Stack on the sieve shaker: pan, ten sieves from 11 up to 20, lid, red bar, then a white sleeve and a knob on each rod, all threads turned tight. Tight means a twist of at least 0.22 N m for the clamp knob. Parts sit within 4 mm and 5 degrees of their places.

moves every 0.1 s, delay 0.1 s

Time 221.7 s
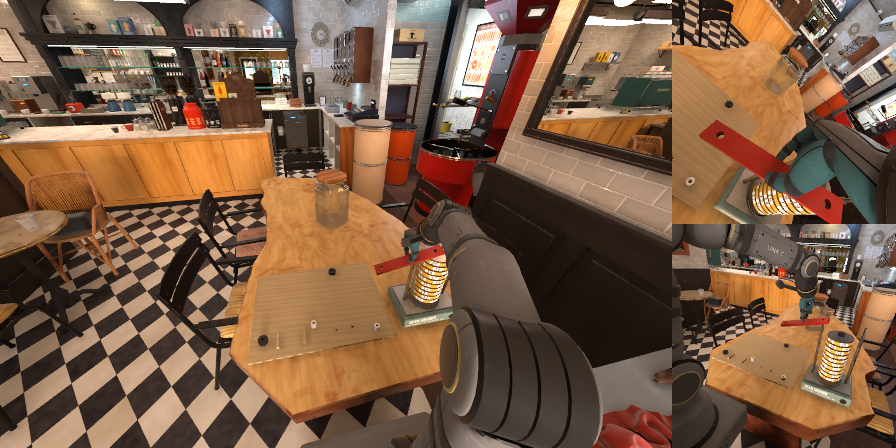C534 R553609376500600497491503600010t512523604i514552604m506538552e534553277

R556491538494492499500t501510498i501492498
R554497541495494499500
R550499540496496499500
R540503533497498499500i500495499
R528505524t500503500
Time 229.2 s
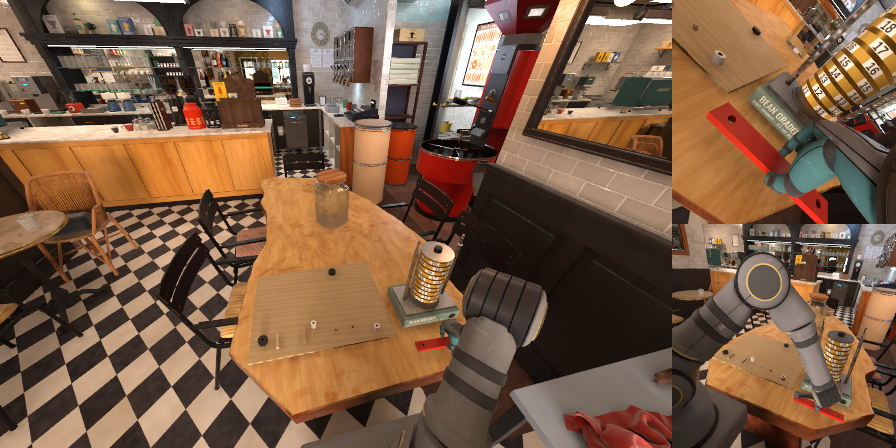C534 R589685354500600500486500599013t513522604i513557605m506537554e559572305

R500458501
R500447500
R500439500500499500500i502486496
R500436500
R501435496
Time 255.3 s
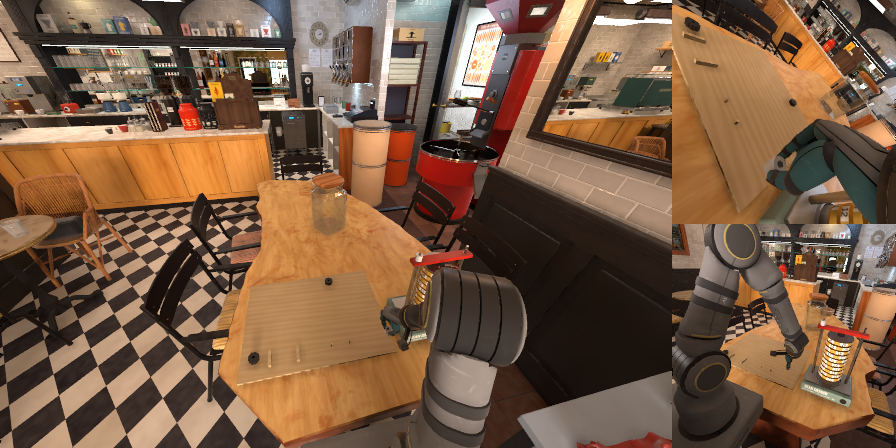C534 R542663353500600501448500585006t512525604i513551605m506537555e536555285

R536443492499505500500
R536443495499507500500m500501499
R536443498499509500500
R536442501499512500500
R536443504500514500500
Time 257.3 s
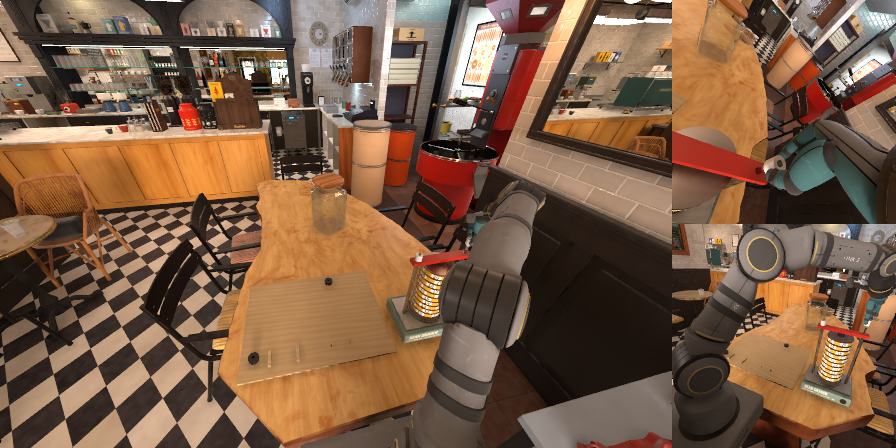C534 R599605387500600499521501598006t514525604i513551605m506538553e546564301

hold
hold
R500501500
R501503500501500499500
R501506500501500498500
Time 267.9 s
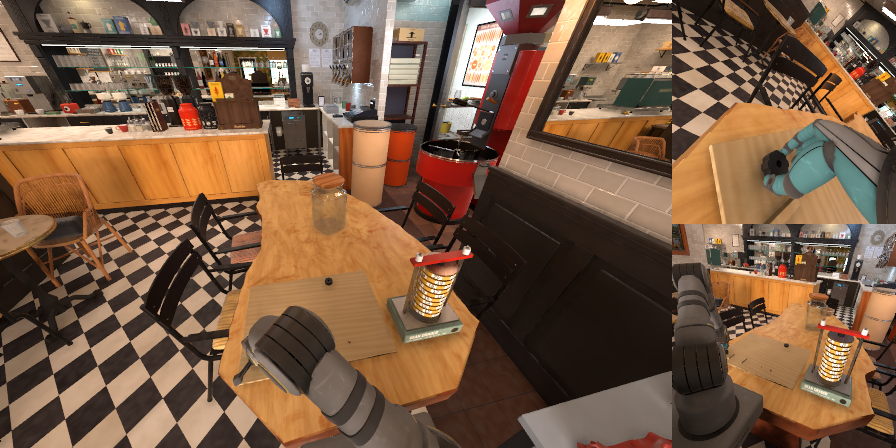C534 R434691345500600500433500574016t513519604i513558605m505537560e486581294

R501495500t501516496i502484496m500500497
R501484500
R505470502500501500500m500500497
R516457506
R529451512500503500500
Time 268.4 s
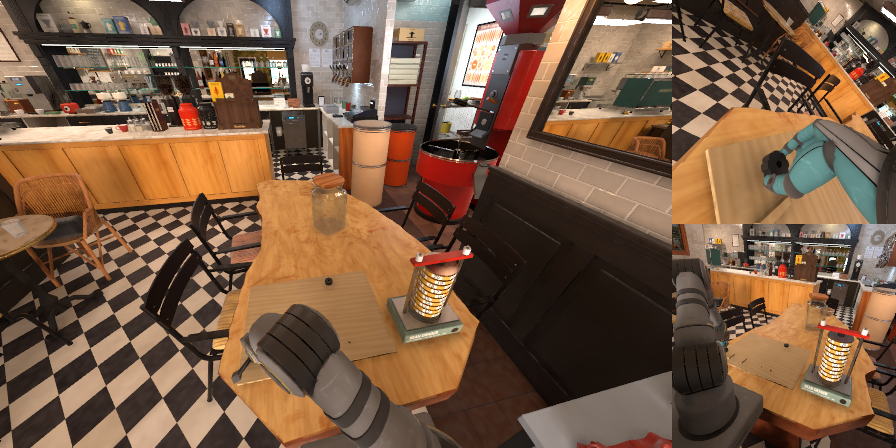C534 R436683345500600500433500575015t512519604i513558605m505537556e490575292

R541451520500504500500t502516496i502484495m500500498
R547455527500506500500
R549458533500508499500
R548459537499509499500m500501498
R546460539499509499500
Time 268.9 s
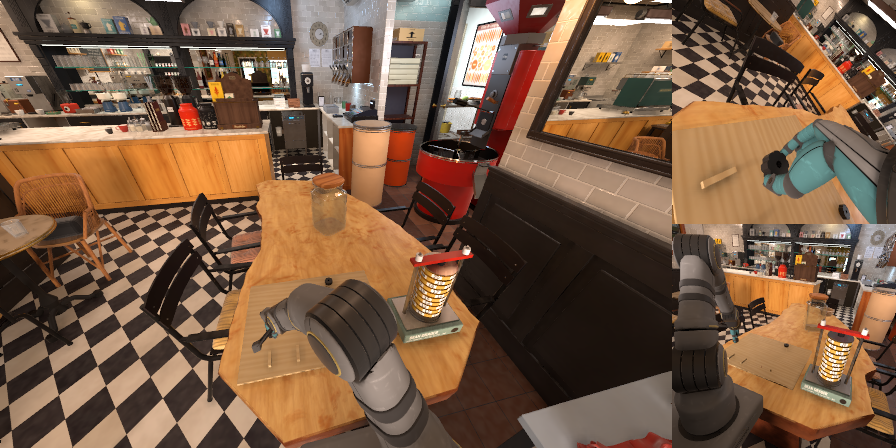C534 R454664356500600500440500580015t513519604i512558605m505537554e507563292

R546461541500509500500
R547462541500509500500
R549463539500509500500
R552464536500508500500
R554465533500506500500
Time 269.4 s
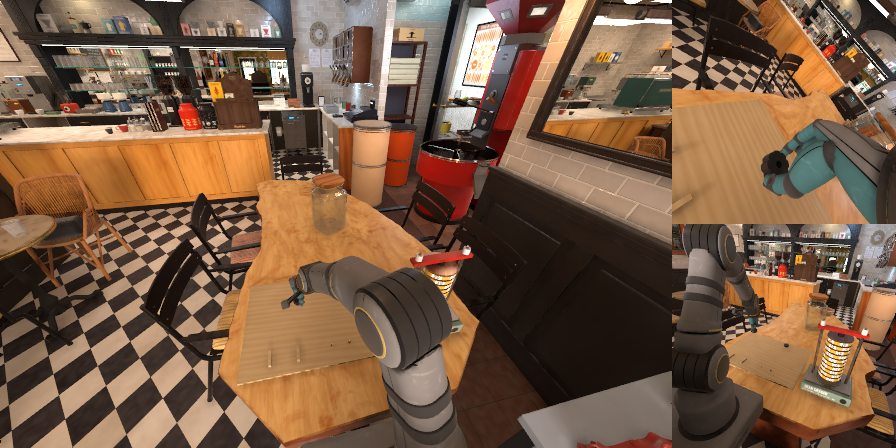C534 R474648373500600500451500587016t513519604i512558605m505538553e520559292

R557465528500505500500
R559466523
R561466517
R562467512500499500500
R563466507500497500500
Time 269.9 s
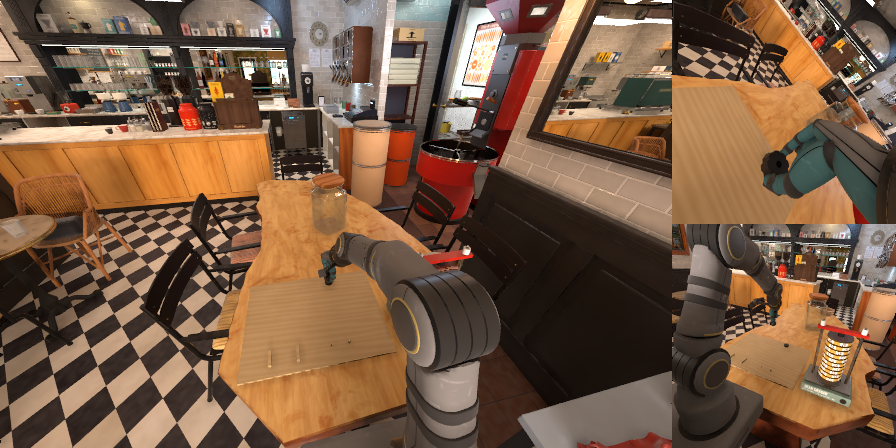C534 R496635382500600500455500589016t513519604i512558605m505538553e528557290

R563466502500496500500
R563466498500495500500
R563466494500495500500
R562465491499494500500
R561464490499494499500
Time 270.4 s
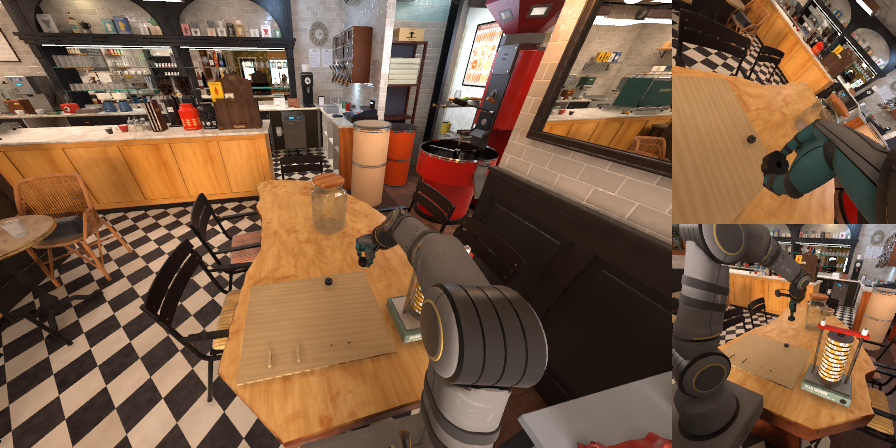C534 R526619381499600501449499586016t513519604i512558605m505538553e534555284

R560463490499495499500
R561464492500496500500
R563471496
R561481500500498500500
R550494504
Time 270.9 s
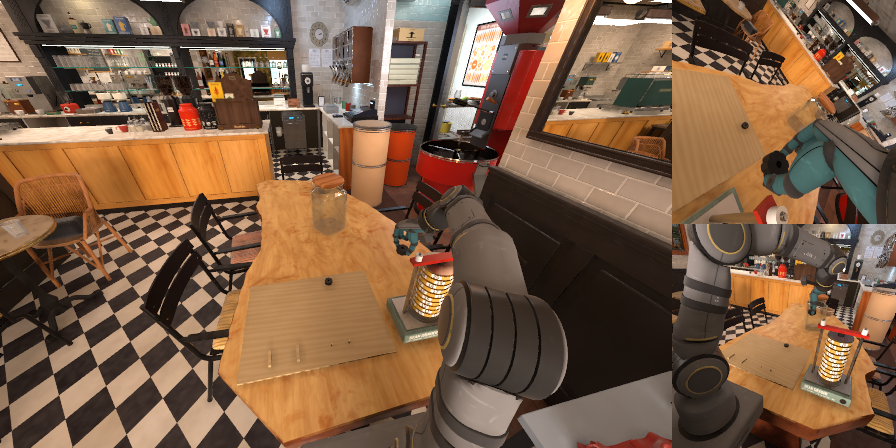C534 R552605378500600501444499583016t513519604i512558605m505538553e539556286

R534502505t500517496
R517504504
R507502502
hold
hold
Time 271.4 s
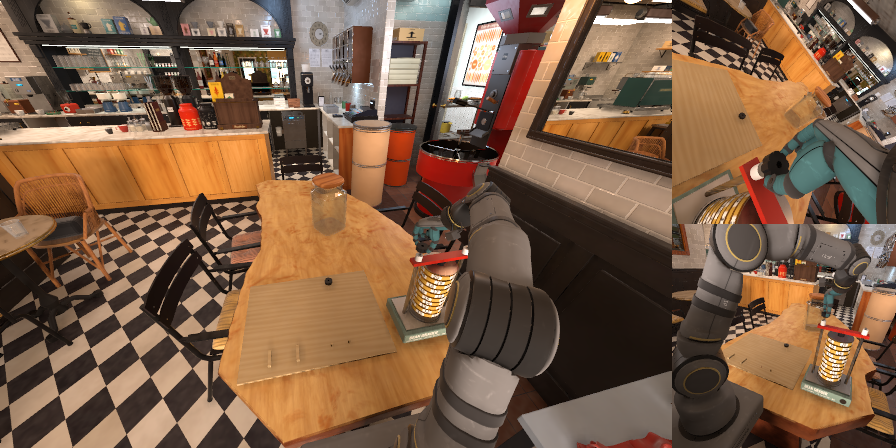C534 R561606379500600500443500582016t512519604i512558605m505538553e542558290

hold
hold
hold
R499500501
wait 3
R500501500
R499502501499500502500
R499504501499500503500
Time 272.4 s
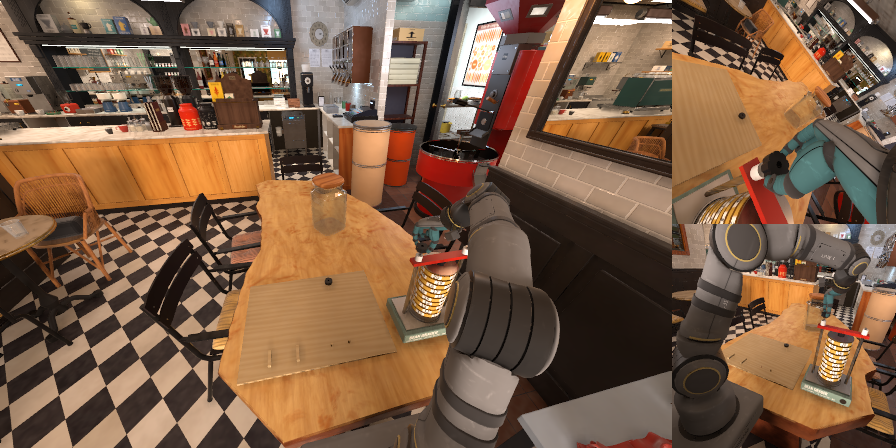C534 R561606379500600500443500582016t512519604i512558605m505538553e542558290

R499506501e498501504
R500507500500500502500
R499505500
hold
hold
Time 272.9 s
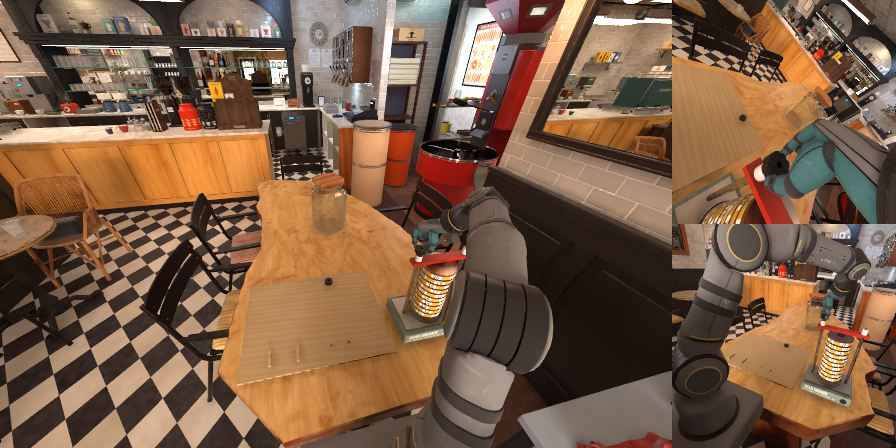C534 R560608379497600500444498583016t511519604i512557605m505538553e542558291

R500500501t503517496
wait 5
R499500501499520500500
R500500501499539500500
R500500501499555499500
R500500500499558499500
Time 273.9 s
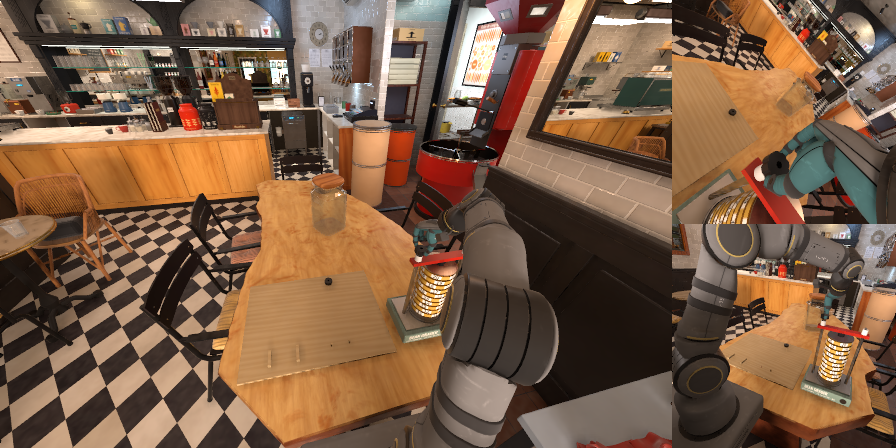C534 R560608379497600499475500597016t512519604i513557605m505538553e538555285

R500500500498559499500
R500500500499559500500
R500500501499560500500
R500500501499560499500
R501500501499560499500
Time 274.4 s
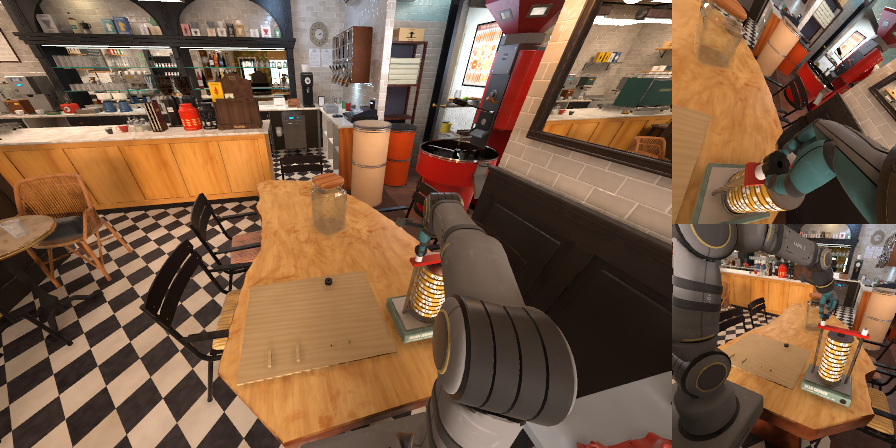C534 R560608379496600499558503582015t511520604i512558605m505538553e534554280

R501500501499557498500
R500499501499541498500
hold
hold
Rt504517495
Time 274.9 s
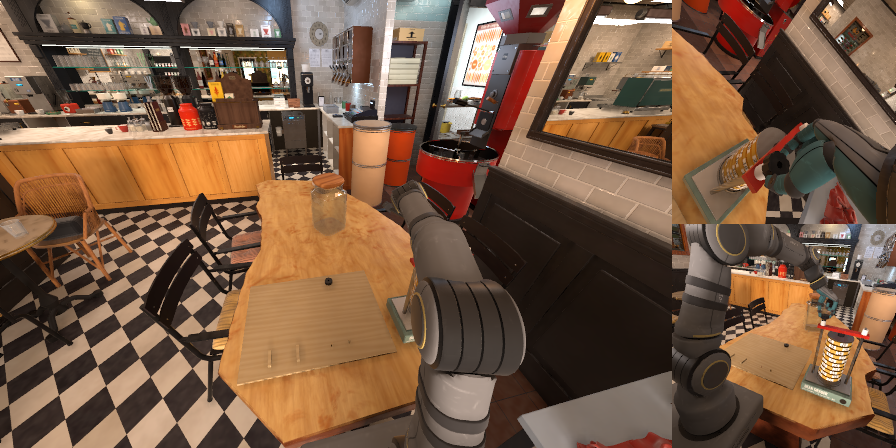C534 R560608379497600500591503541015t511520604i512558605m505538553e532556288

hold
Rt504513497i502488497
Rt501504499i501496499
Rt500499500i500501500
Rt500499500i500501500
Rt500498500i500502500
Rt500498500i500502500
Rt500496500i500504500
Ri500503500m500500501
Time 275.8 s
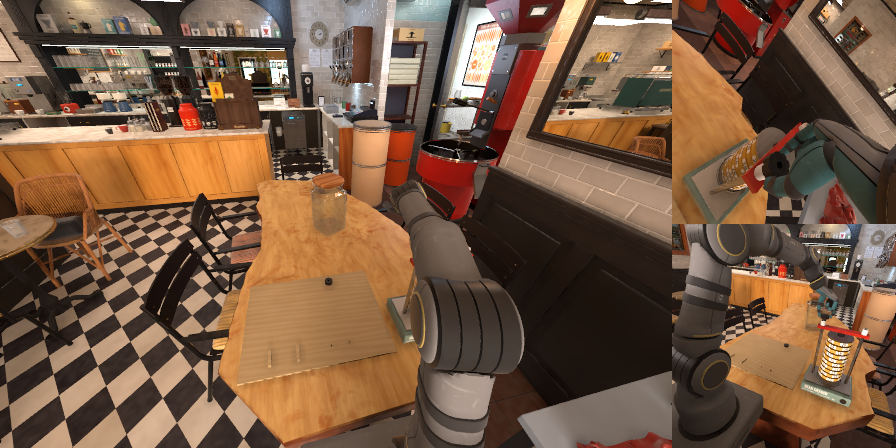C534 R560608379497600500591503541020t511517604i513561605m505538553e532556288

Rt501498500m500499505
Rm500500505
Rm500500505
R500500500501500498500t501500500m500500505
R499501500501497497500
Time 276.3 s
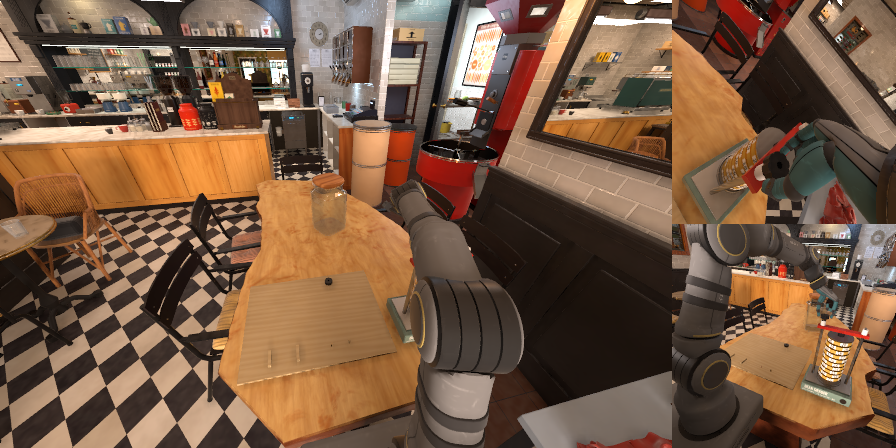C534 R560608379497600500591503541024t512514604i513564605m505537558e532556288

R499501500501481497500m500500503
R499500500500462499500
R500500499499447500500m500500501
R501499499500442500500
R501500500500441500500
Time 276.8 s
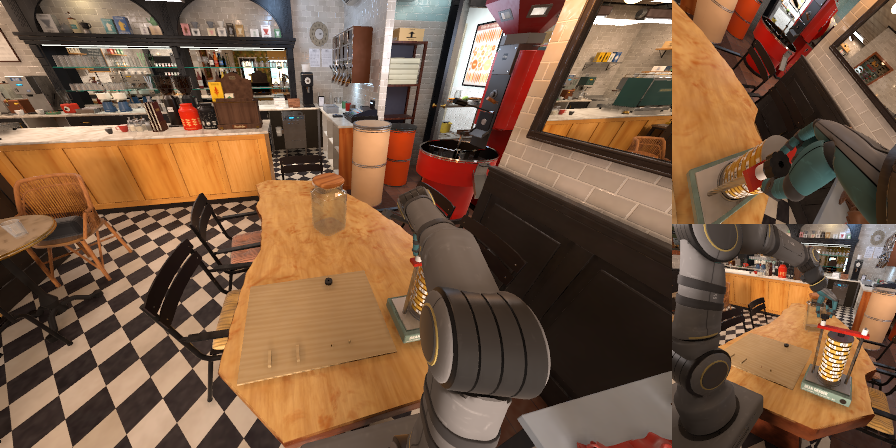C534 R560608379500600499565501576024t512514604i513564605m505537562e534554280

R501499501501441500500
R501499501501441501500
R501499502501440501500
R501499502501440501500
R499499501501443501500
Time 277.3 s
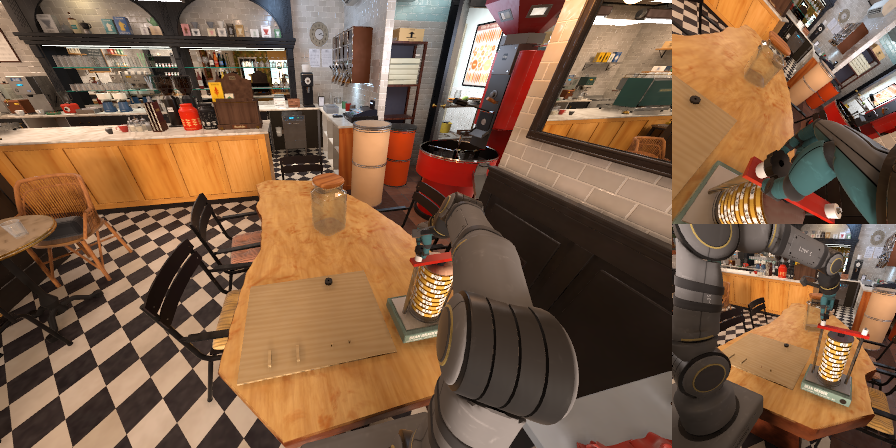C534 R560608379501600499494501600024t512514604i513564605m505537562e536554281

R495499497501459501500
R490500493
R493500489500493501500
R500500488
R508500497
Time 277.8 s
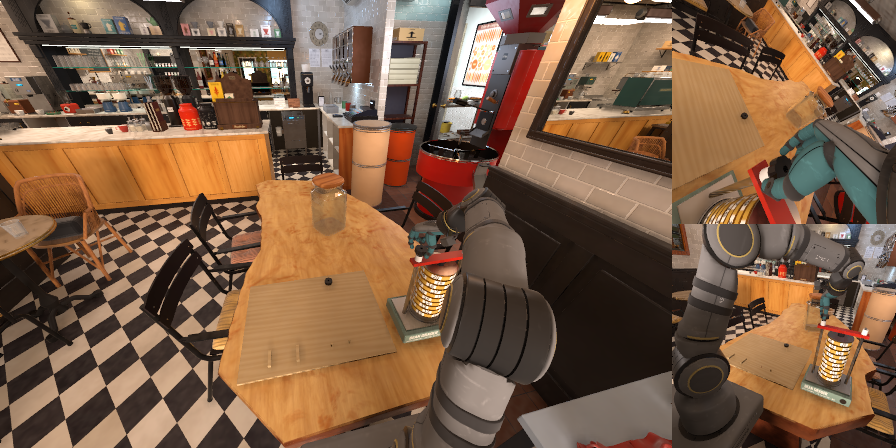C534 R558608376500600501443500582024t512514604i513564605m505537562e540556287

R512500507
R516500512
R518500511
R510500515
R497500519i499497500
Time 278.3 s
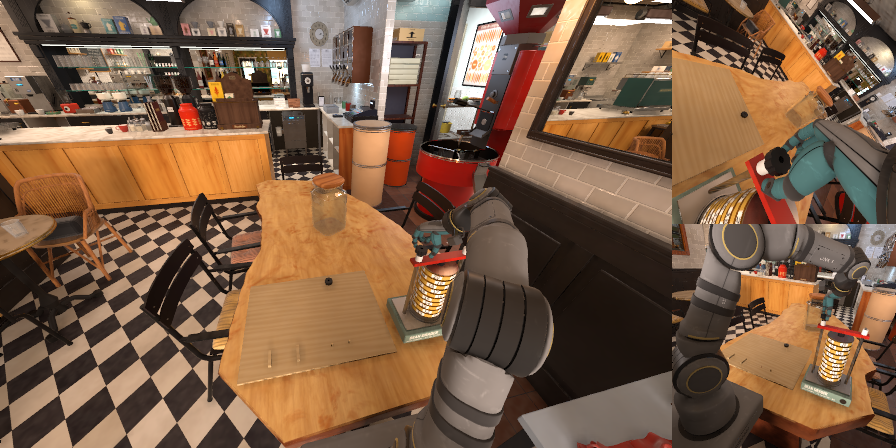C534 R563608378500600500443500582025t512514604i513567605m505537562e542558290

R487500512i500497500
R485500499i500499500
R484500490
R482500489t503502500
R490500486
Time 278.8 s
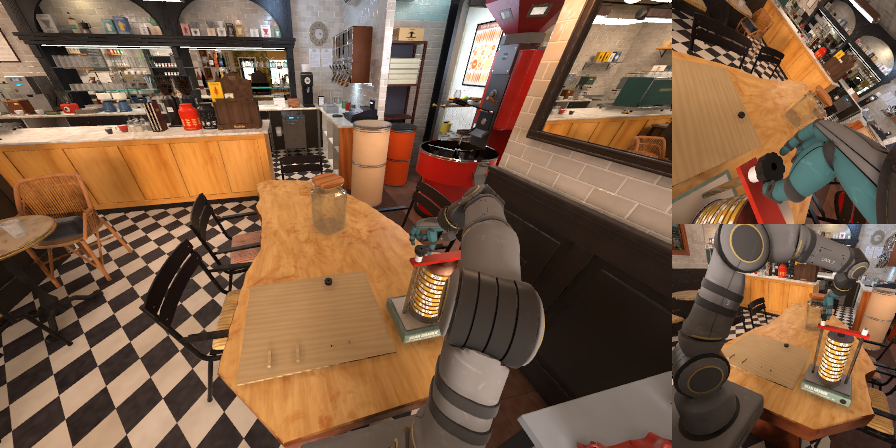C534 R559608380500600500443500582026t510512604i513564605m505537562e540557290

R503500482t504504500
R513500490t503504500
R516499502t500501500
R517500510
R518500511
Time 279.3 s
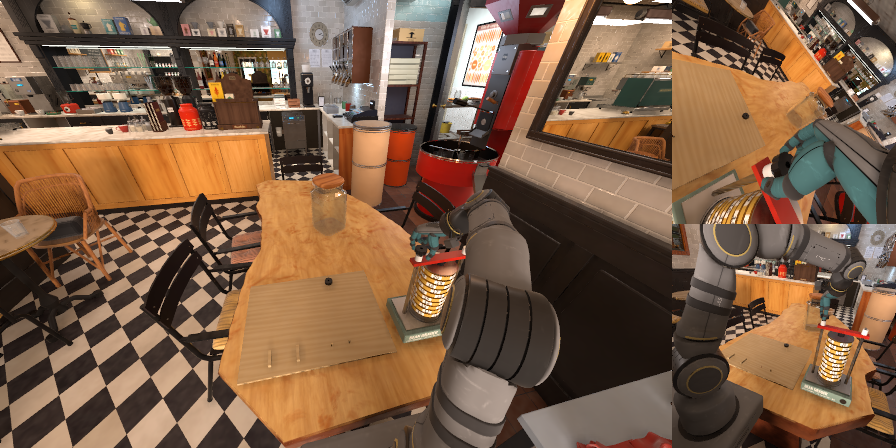C534 R560608377500600500443500582023t513515604i513565605m505537562e541557289

R510500515
R497500519
R487500511i500497500
R484500499i500499500
R483500490
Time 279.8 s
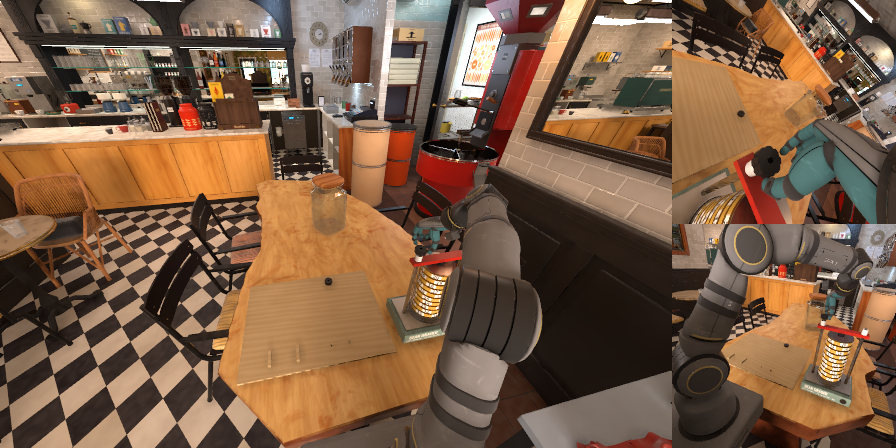C534 R562608382500600500443500582023t513515604i513564605m505537562e542559294

R482500490
R491500486t504502500
R503499482t505504500
R512500490t504504500
R515499502t500501500
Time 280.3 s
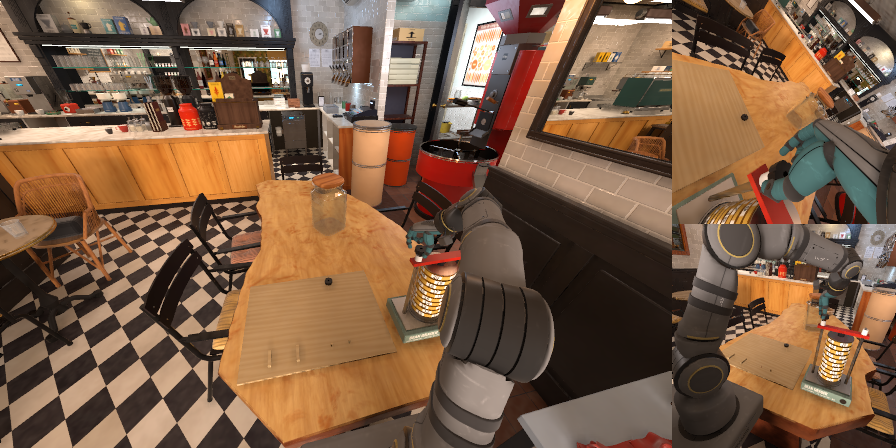C534 R558608377500600500443500582024t513514604i513564605m505537562e540556288

R517500510
R519500511
R510501515
R497500519
R487500511
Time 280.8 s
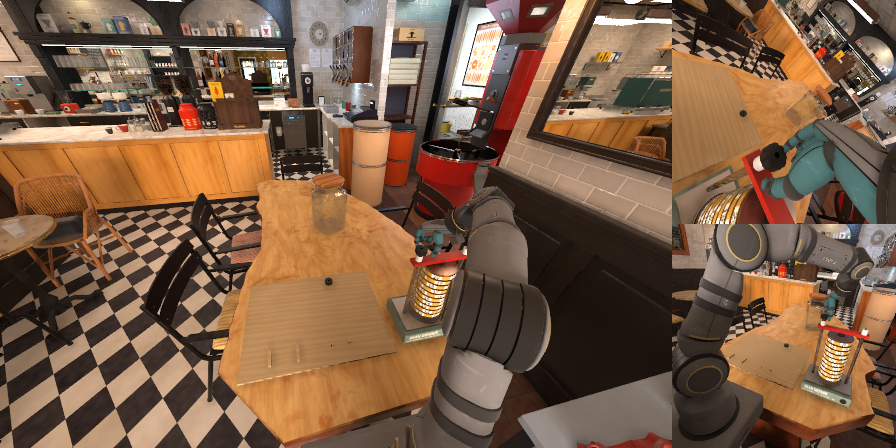C534 R564608380500600500443500582023t513515604i513565605m505537562e542559293

R485500499
R484500490
R482500490
R490499486t504503500
R503499482
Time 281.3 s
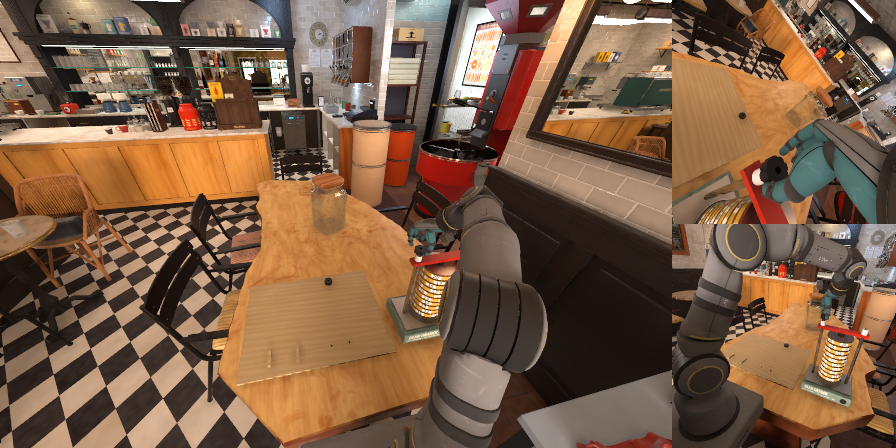C534 R557608380500600500443500582027t510511604i513564605m505537562e540557289

R512500489t503505500
R516500502t500501500
R517501510
R519500511t499499500
R510500515
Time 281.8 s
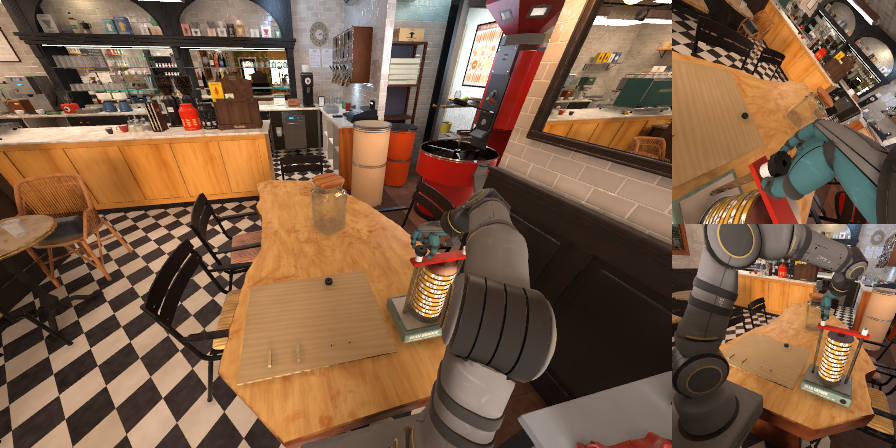C534 R562608378500600500443500582023t513515604i513566606m505537562e542558290

R497500519
R487500512
R484500499
R483500490
R482500489
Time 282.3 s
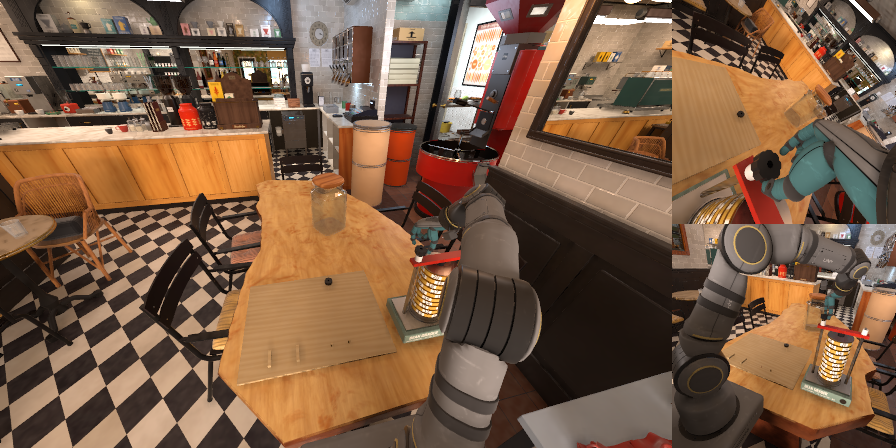C534 R561608382500600500443500582024t510513604i513564605m505537562e542559293

R491500486t504503500
R503499482t505504500
R513499490t503504500
R515499502t500501500
R517500510
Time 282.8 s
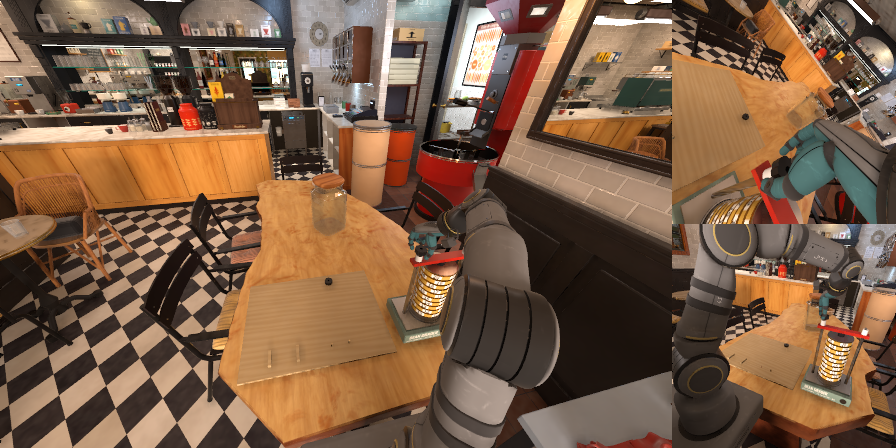C534 R559608376500600500443500582023t514515604i513564605m505537562e540556287

R518501511
R510501515
R497500519
R487500511
R485500499
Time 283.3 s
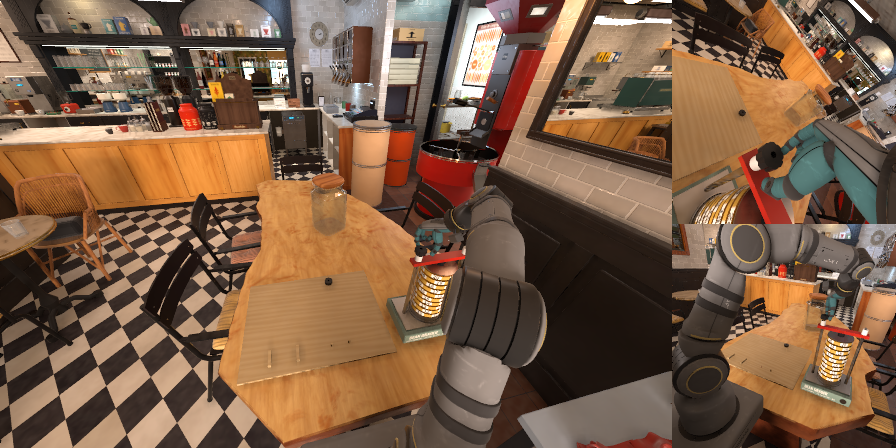C534 R563608381500600500443500582023t513515604i513564605m505537562e542559293

R484500490
R482500490
R490500486t504502500
R503500482t504504500
R513499490t504504500
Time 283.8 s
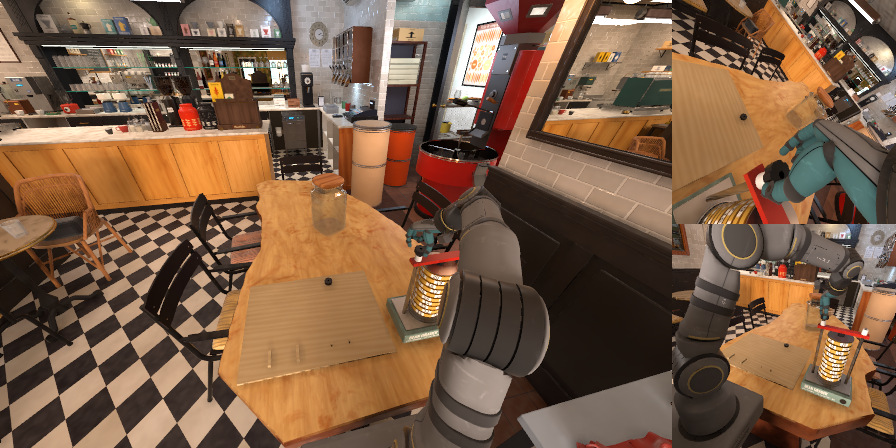C534 R557608379500600500443500582026t511512605i513564605m505537562e540557289

R514499502t501501500
R509500509t499500500
hold
hold
hold
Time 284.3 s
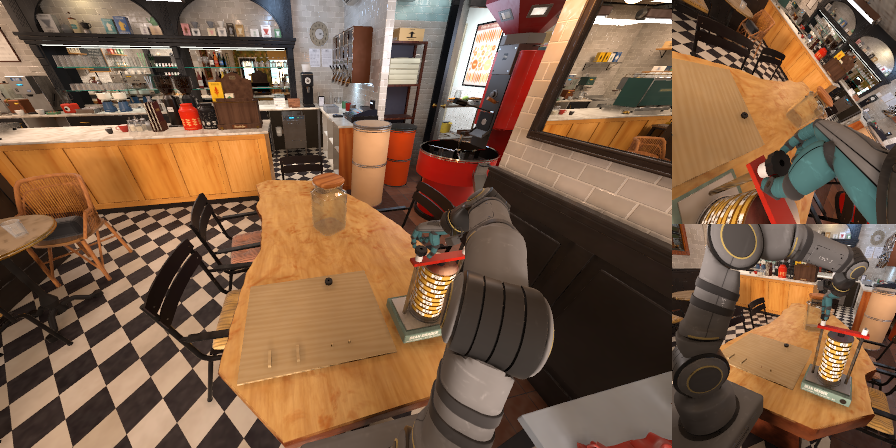C534 R561608378500600500443500582023t513515604i513565605m505537562e541557289

hold
R509500502
R514500505
R509500513i499497500
R497500518
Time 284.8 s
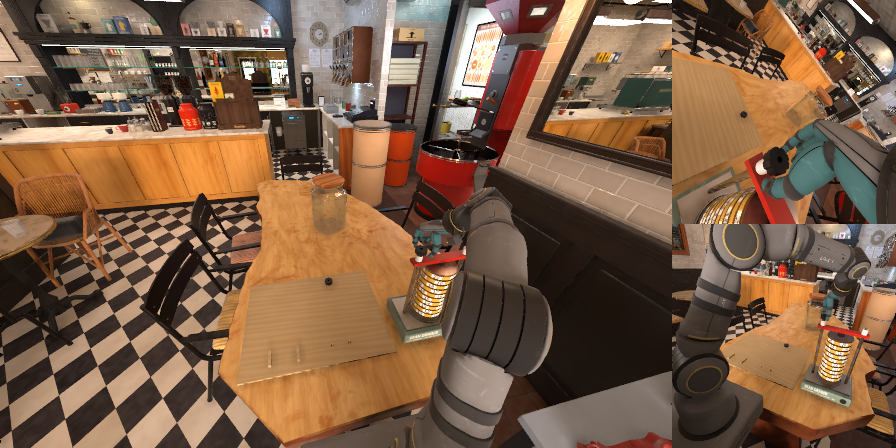C534 R563608378500600500443500582024t513515604i513566606m505537562e542558291

R487500511
R484500499i500500499
R483500491i500501500
R482499490
R491499486t504502500
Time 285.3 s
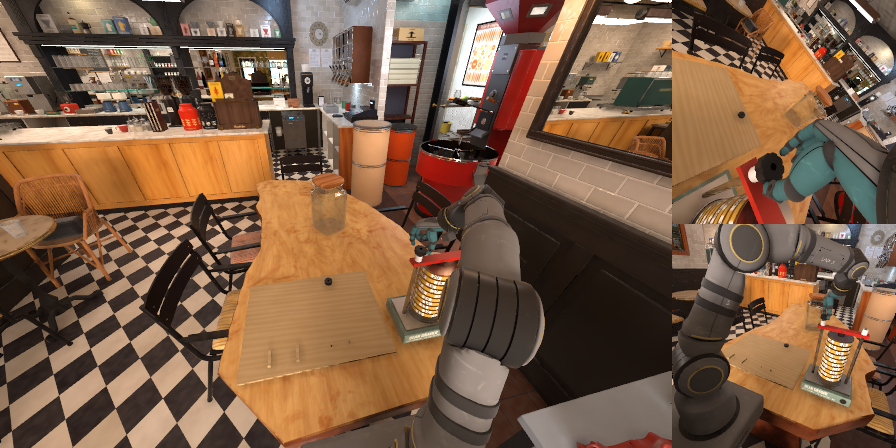C534 R559608381500600500443500582025t509512604i512563605m505537562e541558291

R503500482t505504500
R512500489t504505500
R515500502t501502500
R517500510t499500500
R518500511
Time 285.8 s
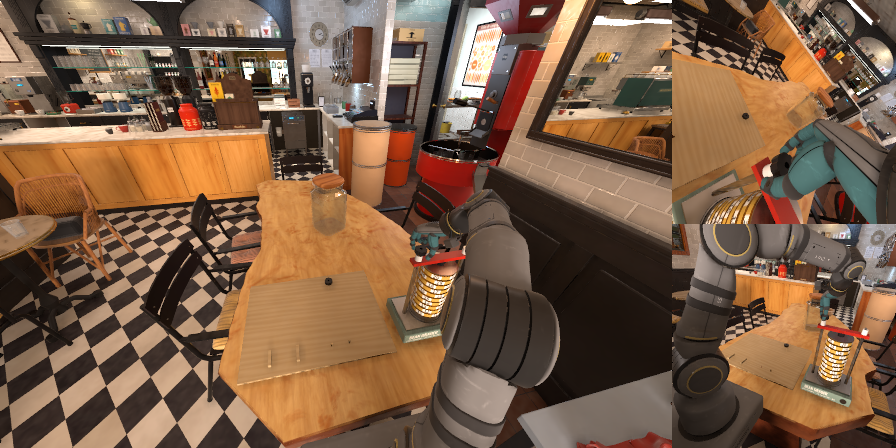C534 R560608377500600500443500582023t514515605i513565606m505537562e541557290

R510500515
R497500519i500496499
R487500512
R484500499i500499500
R483500490
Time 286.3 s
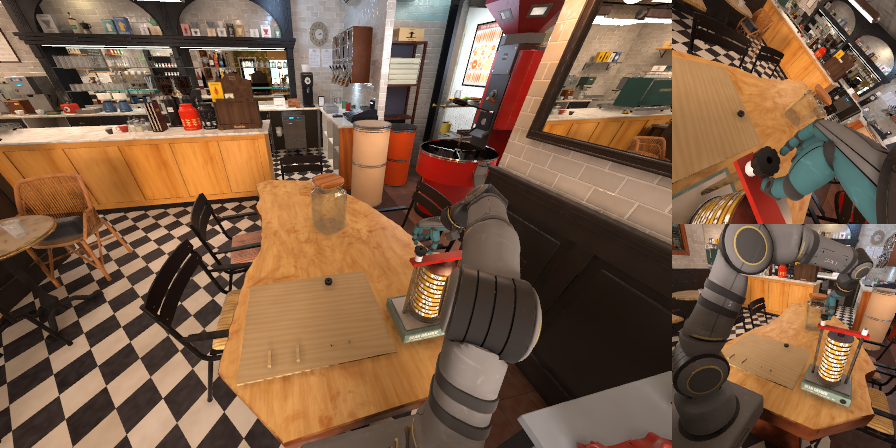C534 R562608382500600500443500582023t513514605i513563605m505537562e542559294

R482500489
R491500486t504503500
R503499482t504505500
R513499490
R515499502t500501500
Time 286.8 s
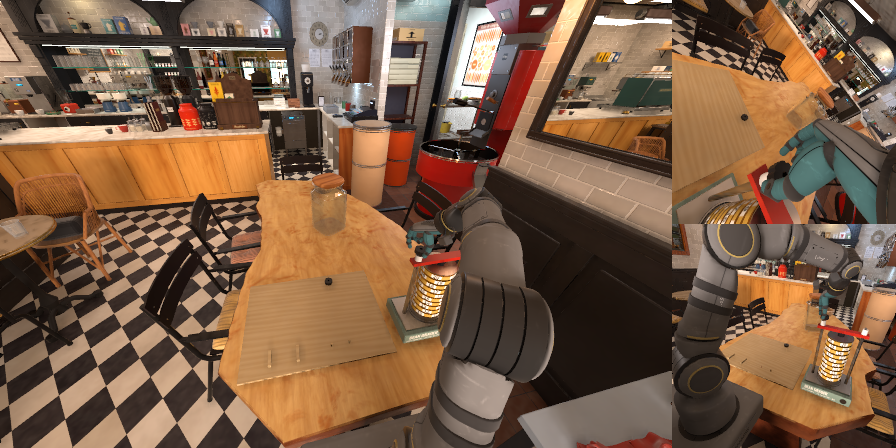C534 R558608376500600500443500582023t513515604i513564605m505537562e540556287

R517501510
R518501511
R510501515
R497500519
R487500511
